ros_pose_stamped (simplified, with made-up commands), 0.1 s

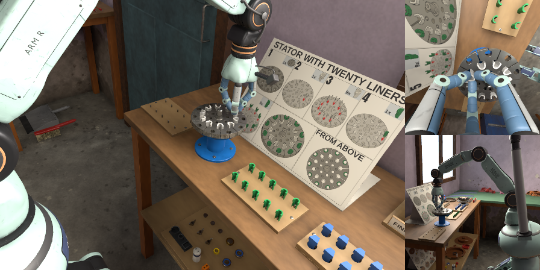R 528 -5 136, 0 -1 -100, -97 26 -1, 8, tips 0 -11 146, 10 6 147, -11 6 146. Base. Camera 16 -510 568, 50 62 -60, 81 -59 7
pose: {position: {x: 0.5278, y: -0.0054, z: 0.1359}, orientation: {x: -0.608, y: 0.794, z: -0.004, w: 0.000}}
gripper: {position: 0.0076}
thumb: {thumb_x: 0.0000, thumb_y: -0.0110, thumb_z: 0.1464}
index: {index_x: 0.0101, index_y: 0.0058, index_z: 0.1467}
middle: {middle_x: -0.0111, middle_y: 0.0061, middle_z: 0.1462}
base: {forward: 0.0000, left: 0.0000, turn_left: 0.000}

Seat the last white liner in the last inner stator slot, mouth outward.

pose: {position: {x: 0.5276, y: -0.0053, z: 0.1342}, orientation: {x: -0.608, y: 0.794, z: -0.004, w: 0.000}}
gripper: {position: 0.0000}
thumb: {thumb_x: 0.0000, thumb_y: -0.0092, thumb_z: 0.1456}
index: {index_x: 0.0063, index_y: 0.0038, index_z: 0.1440}
middle: {middle_x: -0.0074, middle_y: 0.0045, middle_z: 0.1446}
base: {forward: -0.0001, left: 0.0002, turn_left: 0.000}
